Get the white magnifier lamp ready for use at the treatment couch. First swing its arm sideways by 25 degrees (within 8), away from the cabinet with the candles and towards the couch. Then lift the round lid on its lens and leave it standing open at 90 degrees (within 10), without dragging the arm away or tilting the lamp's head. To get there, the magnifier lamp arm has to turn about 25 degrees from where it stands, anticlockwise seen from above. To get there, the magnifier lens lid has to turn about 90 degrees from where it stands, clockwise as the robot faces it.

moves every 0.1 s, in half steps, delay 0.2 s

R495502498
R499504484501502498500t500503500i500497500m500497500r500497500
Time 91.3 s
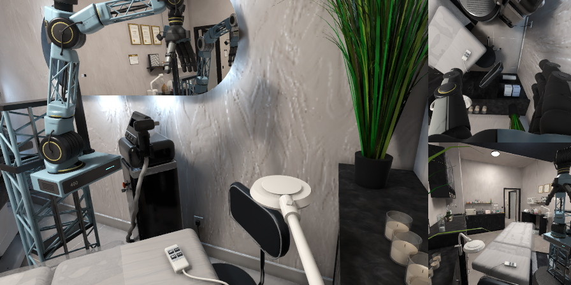C516 R460498545499600500543500590152t500408676i530590678m500590678r470590678e345459526

R506512463502504496500t500507500i500493500m500493500r500493500
R513520438502506495500t500510500i500490500m500490500r500490500
R518528418501508494500t500511500i500489500m500489500r500489500
R524532403501510492500t500509499i500489499m500489499r500489499
R527536396501512492500t500508499i500489499m500489499r500489499
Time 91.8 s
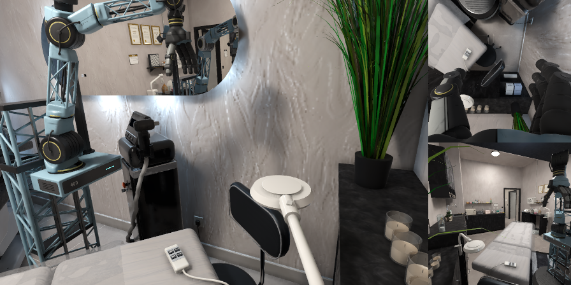C516 R463500537502600501545498589143t500416677i530582679m500582679r470582679e344458525

R528538390502512490500t500506500i500490500m500490500r500490500
R527540387500512489500t500506500i500490500m500490500r500490500
R527538387500512489500t500507500i500489500m500489500r500489500
R528538390502512490500t500508500i500488500m500488500r500488500
R530540391502514490500t500509499i500488500m500488500r500488500
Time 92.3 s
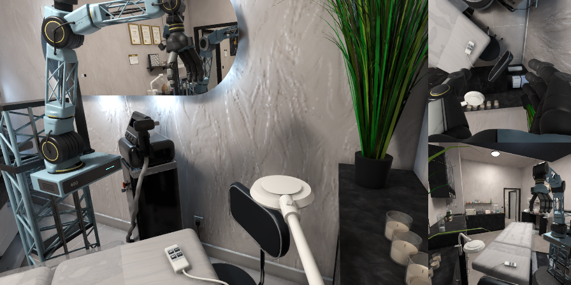C516 R470509511509600502554494584116t500426676i530565678m500565678r470565678e345459520

R530540391501514487500t500509499i500488500m500488500r500488500
R528538390501514487500t500509500i500488500m500488500r500488500
R529538392501514487500t500510500i500488500m500488500r500488500
R532540391501514487500t500510500i500495500m500495500r500495500
R532540391501514487500t500511500i500495500m500495500r500495500
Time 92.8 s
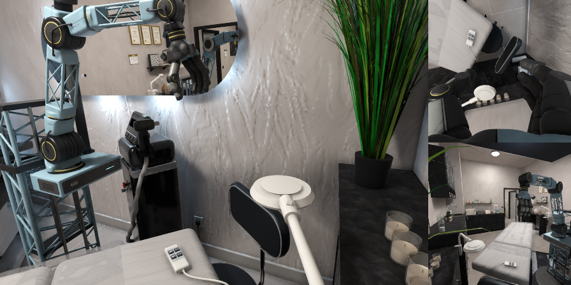C516 R477519484518598502562487577087t500438676i530548678m500548678r470548678e349460514

R529540392501514487500t500510500i500497500m500497500r500497500
R530540391501516487500t500511500
R532542391502516486500t500501500i500499500m500499500r500499500
R533542394502516486500t500507499i500495499m500495499r500495499
R533542394502516486500t500501500i500499500m500499500r500499500
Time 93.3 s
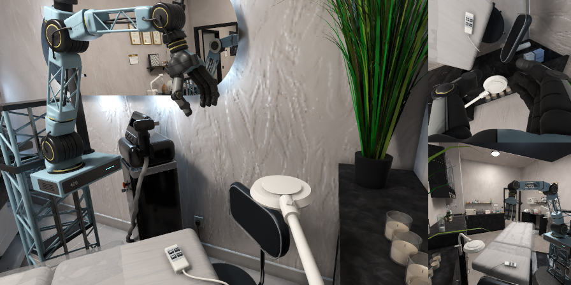C516 R486529457528596501570479568066t500452676i530541678m500541678r470541678e357464504

R533542394502518486500t500505500
R534544392502518486500t500505500i500498500m500498500r500498500
R535544395503518484500t500512498i500494499m500494499r500494499
R536544398503520484500t500502500i500501500m500501500r500501500
R536544398503520484500
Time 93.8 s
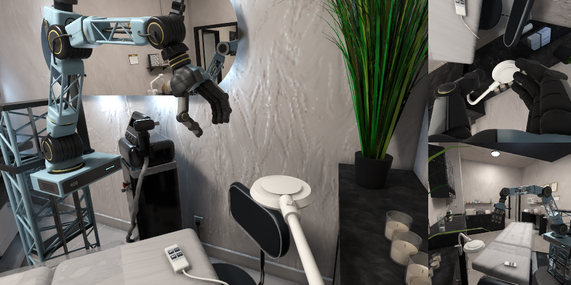C516 R495539430538593498577470557059t500457676i530539678m500539678r470539678e365471492

R537544398503520484500t500496501
R537546398502522481500
R541548400503524479500
R540548402503524479500
R544548403504526477500
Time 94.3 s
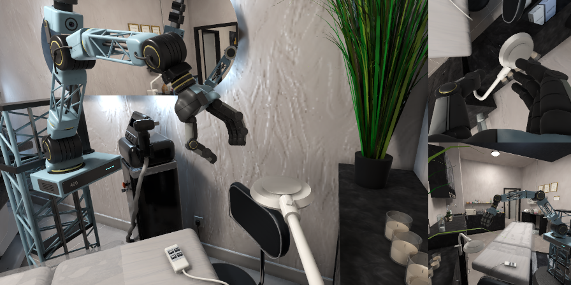C516 R504550404549587493581458542059t500458676i530540678m500540678r470540678e373481478

R546552404504528477500
R546552409504530476500
R547552416505532474500
R546550427506532472500
R545548439503534473500
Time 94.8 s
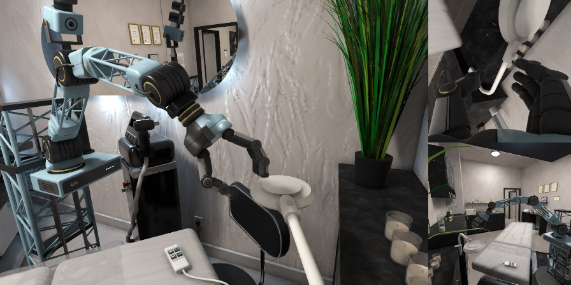C516 R515563380561578483579443521059t500458676i530540678m500540678r470540678e381494465

R539540454503530475500
R533532471504526477500
R523522484504520482500
R515516491501516487500
R508510497499510493500
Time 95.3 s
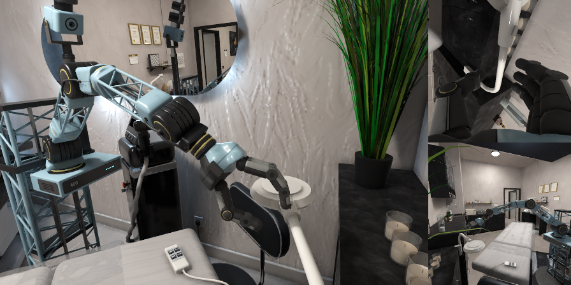C516 R525573366569566469569427499060t500458676i530540678m500540678r470540678e387503459

R502504501500504496500
R498500499
hold
hold
hold
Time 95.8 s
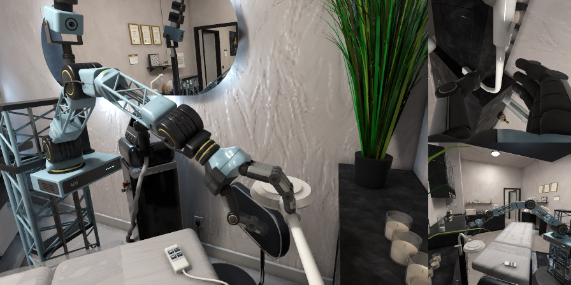C516 R527574366570562466565424495060t500458676i530540678m500540678r470540678e389504460

hold
R494502499
R492504499
hold
hold
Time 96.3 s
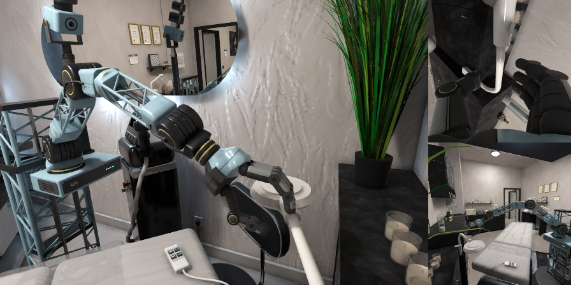C516 R527574366570562466565424495060t500458676i530540678m500540678r470540678e389504460

R499502497t500501500
R511514490t500504500i500496500m500496500r500496500
R525526483t500505500i500495500m500495500r500495500
R537536477t500505500
R538536475500502500500t500505500i500495500m500495500r500495500
R533532480t500505500i500495500m500495500r500495500
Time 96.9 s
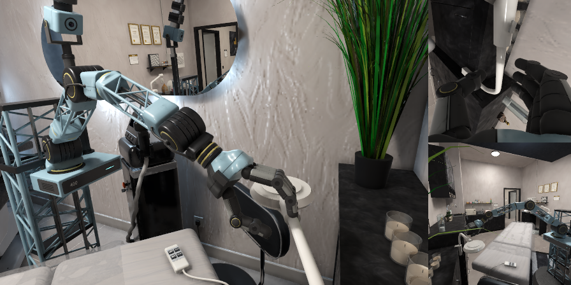C516 R530576364570563466565424495055t500460676i530538678m500538678r470538678e391508459

R530528483t500505500i500495500m500495500r500495500
R524524485t500505500i500495500m500495500r500495500
R517522486t500505500i500495500m500495500r500495500
R511516490t500505500i500495500m500495500r500495500
R508512493t500505500i500495500m500495500r500495500
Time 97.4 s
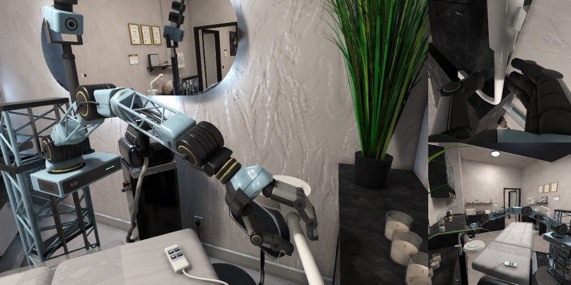C516 R539584359569563465566425494042t500466676i530531678m500531678r470531678e400522456

R504508495t500505500i500495500m500495500r500495500
R502508496t500505500i500495500m500495500r500496500
R499506497t500505500i500495500m500496500r500496500
Rt500505500i500495500m500495500r500496500
R496502498t500505500i500495500m500496500r500496500
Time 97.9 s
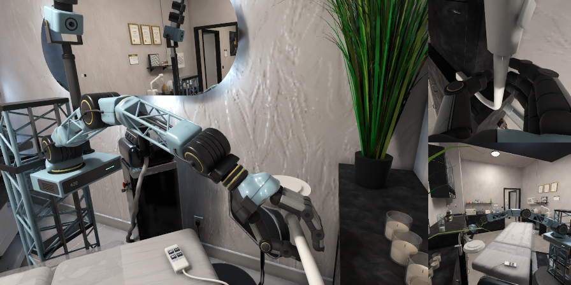C516 R542587358570563465565425495028t500473676i530524678m500524678r470524678e402528454

Rt500505500i500495500m500496500r500496500
Rt500505500i500495500m500495500r500496500
Rt500505500i500495500r500496500
Rt500505500i500495500m500495500r500496500
Rt500505500i500495500m500495500r500495500
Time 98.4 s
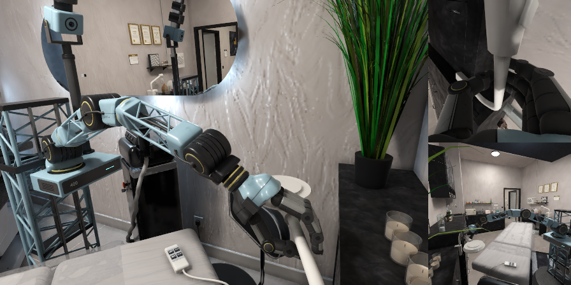C516 R542587357570563465565424495015t500480676i530517678m500518678r470519678e403529454

Rt500505500i500495500m500495500r500495500
R495500498t500505500i500495500m500495500r500495500
Rt500505500i500495500m500495500r500501500
Rt500499500m500495500
Rt500508496i500497498m500497498r500494497
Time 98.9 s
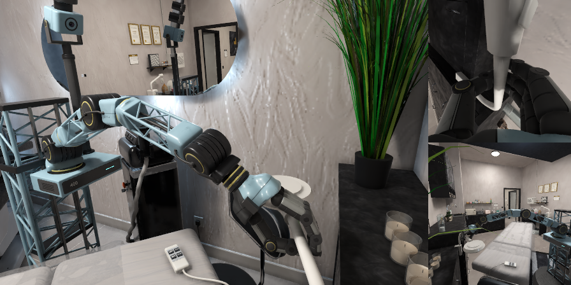C516 R542587357570563465565424495002t500486676i530510678m500511678r470514678e403529454

Rt500516491i500493496m500493496r500489496
R494500499t500524487i500490494m500490494r500485494
R487498499500498500500t500522489i500492496
R478496499500494500500t500519490r500487495
R465496500500488500500
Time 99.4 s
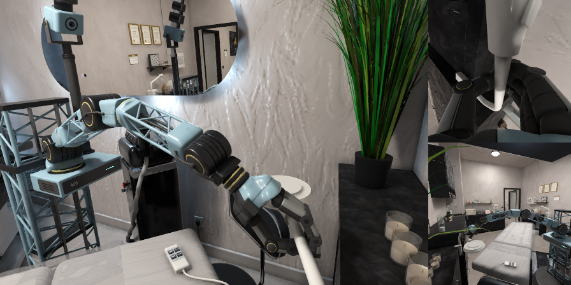C516 R542588357570563465565425495000t500491674i530500674m500509677r470512677e403529454

R448494498502482501500r500486494
R434494496502476501500t500518490e463478475
R426494493500472500500r500486494
R425494490501470498500
R423494485503468499500
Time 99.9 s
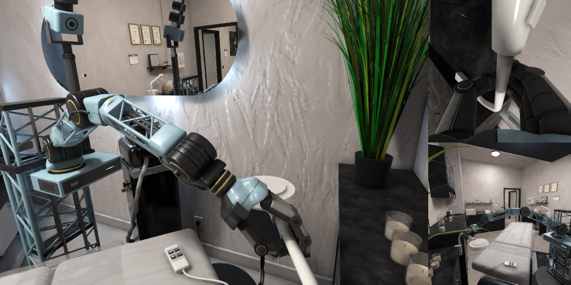C516 R535588358574563476566425505000t500492674i530499673m500510677r470513678e395525448

R425494481503470499500
R432492480500474500500
R442492482500478500500
R451494482503482499500
R462494487503488499500
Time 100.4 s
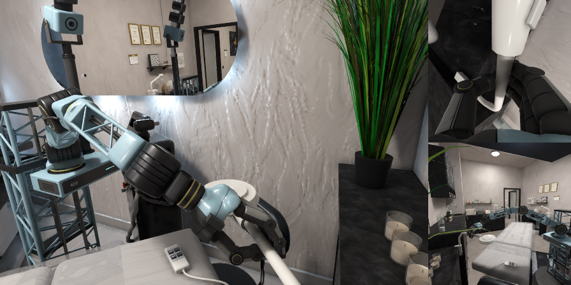C516 R522588356577563495562425522000t500492674i530499673m500510677r470513678e382525437

R472494489
hold
hold
R489496495t500514493m500490497r500489496
R493498497500500500500t500505498i500499500m500497499r500496499
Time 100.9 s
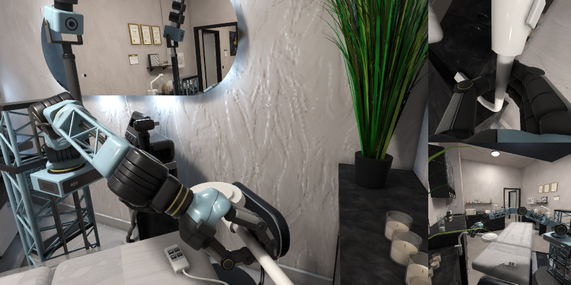C516 R518588355578563502560425526000t500492674i530499673m500510677r470513678e379528433

Rt500499500i500501500m500501500r500501500
hold
R491498496i500501500r500501500
R489496495t500499500i500501500m500501500
R486494496t500497499i500503500m500503500r500502499
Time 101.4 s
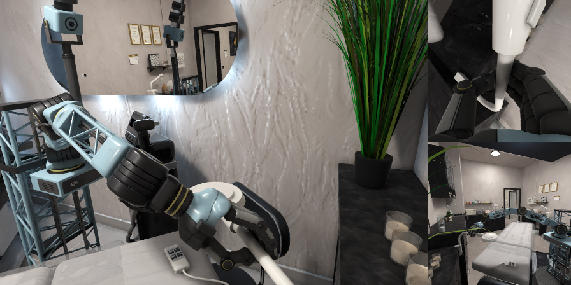C516 R517588355578563502560425526000t500490675i530500673m500512678r470515679e379529433

R482490496t500491500i500512502m500507500r500506499
R475484497t500485500i500516502m500510500r500509498
R469478497t500480501i500519502m500512500r500512498
R457470498t500478500i500523502m500514500r500514498
R445458499t500485501i500527501m500516500r500513500
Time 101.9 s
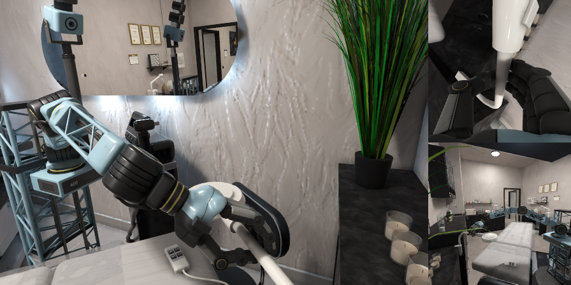C516 R515586355578563502560425526016t500480675i530514676m500520678r470524678e377526433

R430444508501504498500t500490501i500528499m500515500r500510501
R426436519502510496500t500492501i500514500m500512500r500508501
R431440535502520495500t500493501i500502501m500506500e433398542
R441448543503526493500t500495500i500495501m500502500r500503500e427406544
R450456556504530491500r500501500e432410553
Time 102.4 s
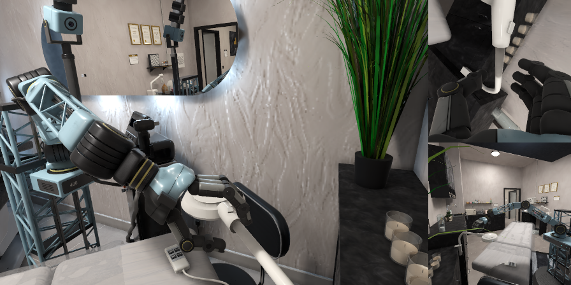C516 R501573357579561498560423523056t500461676i530546677m500540678r470539678e364510436

R453458569505530489500i500497500
R458460587505532489500
R462464599504532491500
R468472604502534490500
R471480608502534490500
